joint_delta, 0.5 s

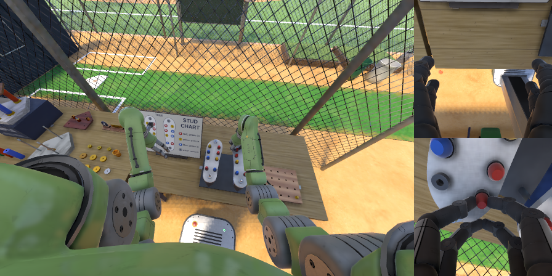R joints -12 15 15 78 138 125 33, 560 -84 192, 13 6 -99, -43 90 -1, 9, tips 19 -14 143, 18 12 143, -18 3 145, -18 -5 145. L joints 26 -31 78 69 68 -157 132, 394 352 287, 0 0 -100, 0 -100 0, 126, tips 18 74 147, 18 -74 147, -18 -74 147, -18 74 147. Torso joints 822. Base. Camera 98 14 918, 56 10 -82, 18 -98 0

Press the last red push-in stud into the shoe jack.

R501501486492519472516491t500544467i500446451m500449440r500552442 L498504503493501498503500 T498 B500500500
